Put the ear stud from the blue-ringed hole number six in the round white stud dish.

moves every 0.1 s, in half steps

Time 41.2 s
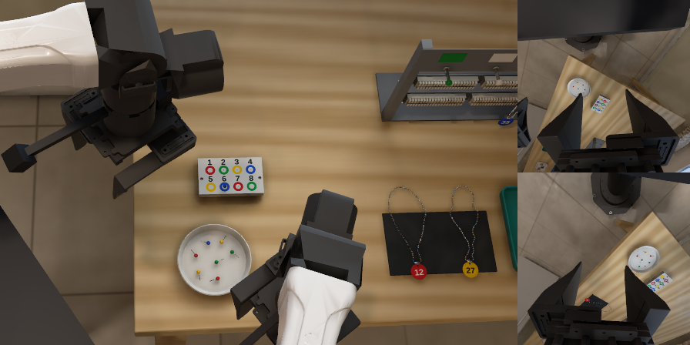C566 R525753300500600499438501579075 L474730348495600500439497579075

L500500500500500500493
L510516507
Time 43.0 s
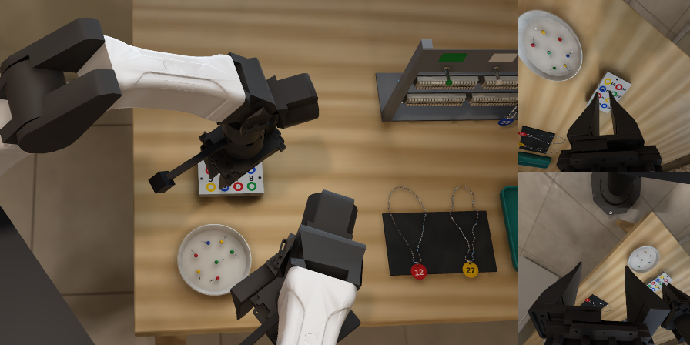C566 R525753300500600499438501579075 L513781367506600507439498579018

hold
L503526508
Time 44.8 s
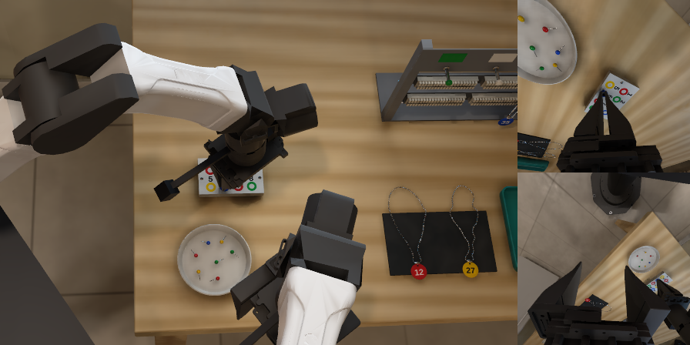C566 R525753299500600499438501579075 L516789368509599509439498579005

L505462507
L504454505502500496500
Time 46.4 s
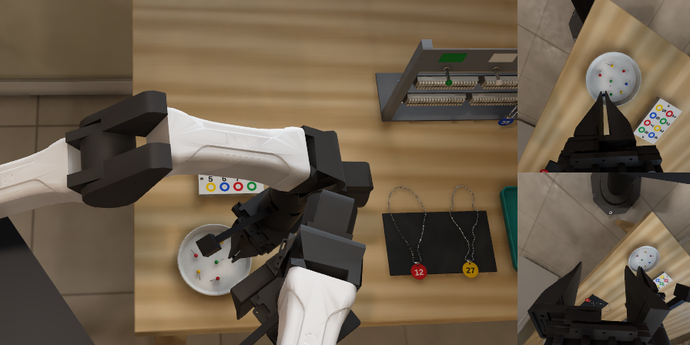C566 R525753300500600499438501579075 L519783338479597488439497579005

L493524487
L488542483
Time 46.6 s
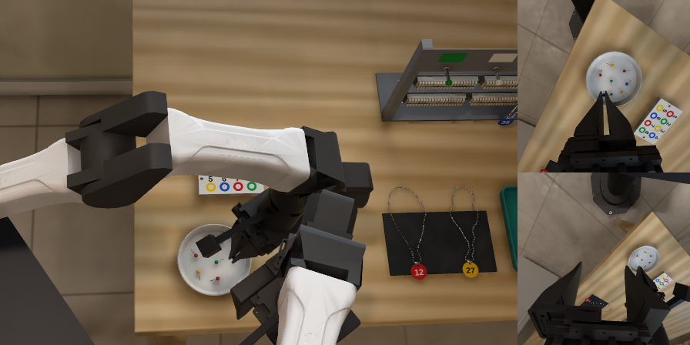C566 R525753299500600499438501579075 L519784338480597488439497579005

L485548481
L488538485
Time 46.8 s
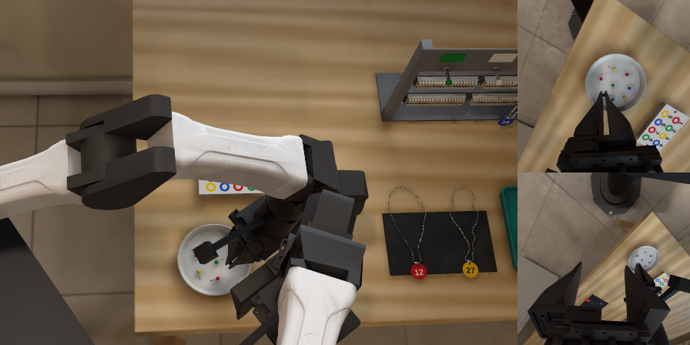C566 R525753300500600499438501579075 L518788336479597488439497579005

L492528489
L494524490
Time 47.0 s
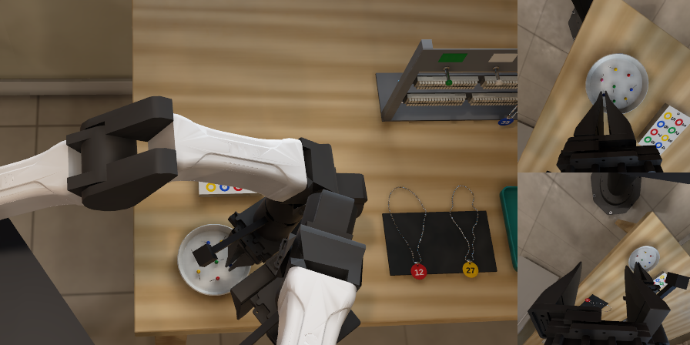C566 R525753300500600499438501579075 L518789336480597488439497579005

hold
hold
L491518491498500504511
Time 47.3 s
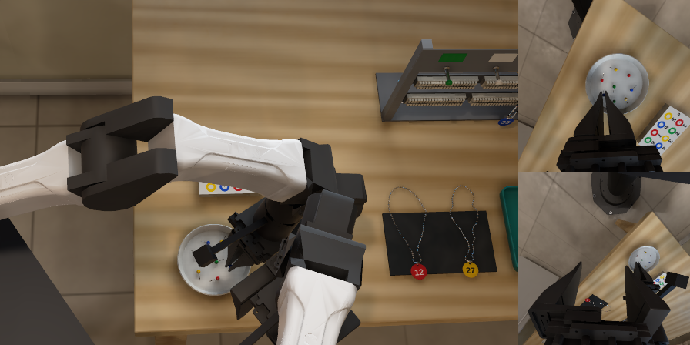C566 R525753300500600499438501579075 L518789336480597488439497579005

hold
hold
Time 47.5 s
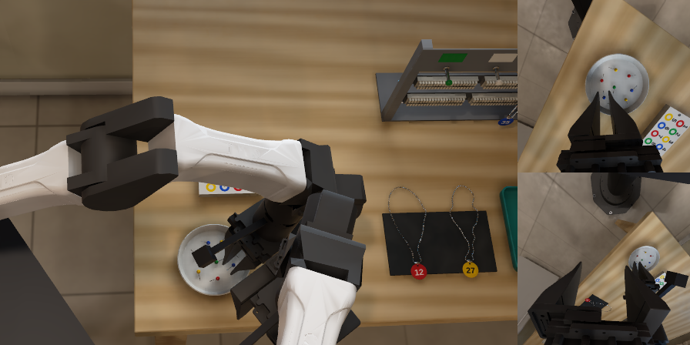C566 R525753300500600499438501579075 L518790336480597488439497579016

hold
L500496491499500502500
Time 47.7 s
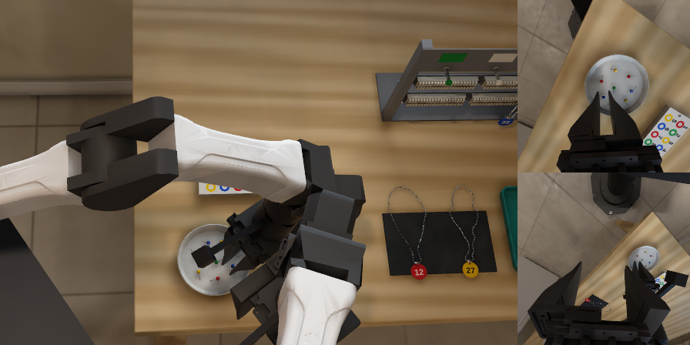C566 R525753300500600499438501579075 L518790336479597488439497579016

L508464493499500497500
L509430505502500492529
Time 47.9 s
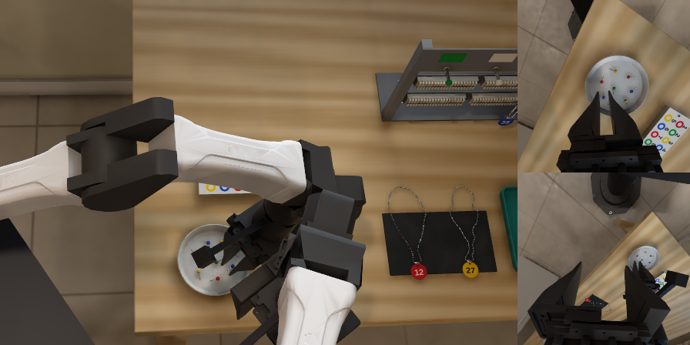C566 R525753300500600499438501579075 L518789336479597488439496579016

L504404527510500485500
L493386548515502479540
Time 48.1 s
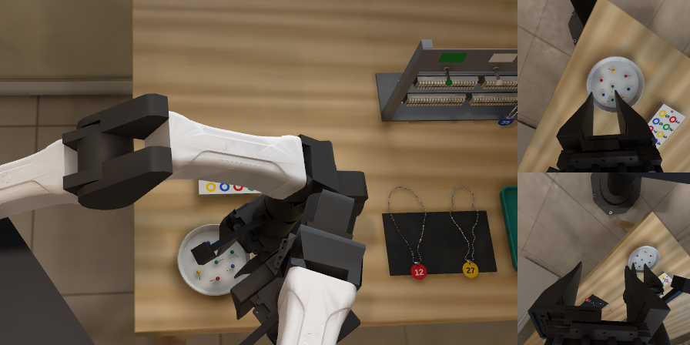C566 R525753300500600499438501579075 L518785336479597489439496579037

L476386569516502477528
L465402578515500479509
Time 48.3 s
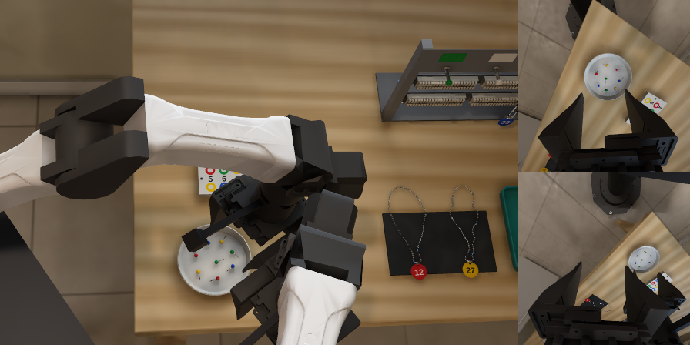C566 R525753299500600499438501579075 L517773341487599494440497580072

L459428576515498483500
L465454556513500488500
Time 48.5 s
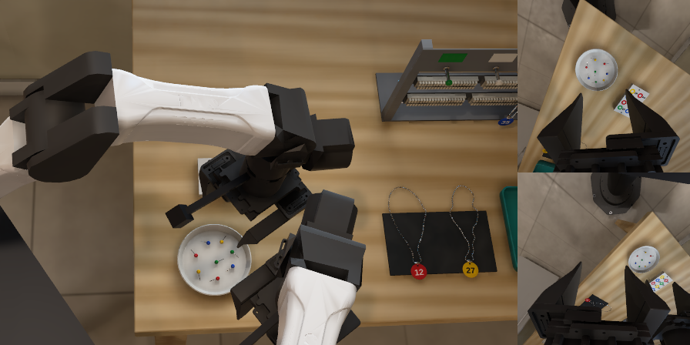C566 R525753299500600499438501579075 L514766347493600498439497579075

L477474531
L490486515
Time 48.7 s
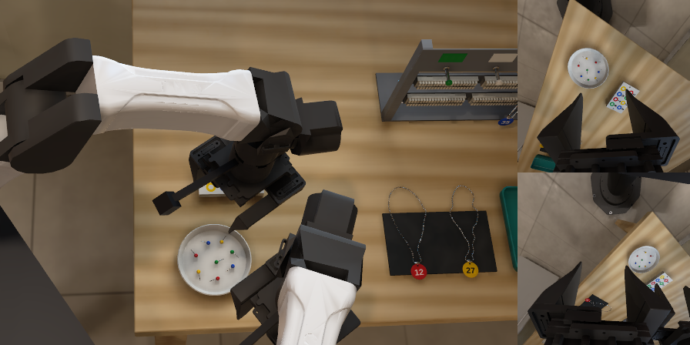C566 R525753300500600499438501579075 L511764350494600500439496580075

hold
hold
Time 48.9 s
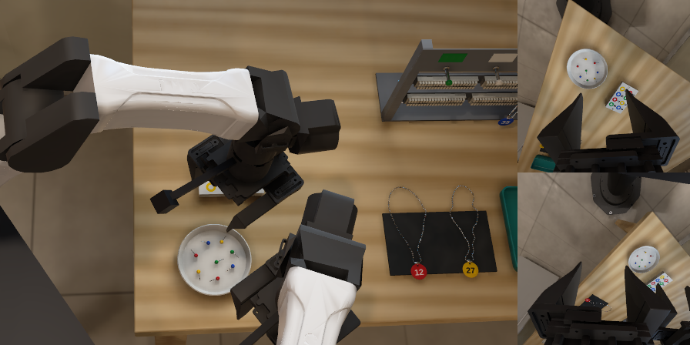C566 R525753300500600499438501579075 L511764350494600500440496580075

hold
hold
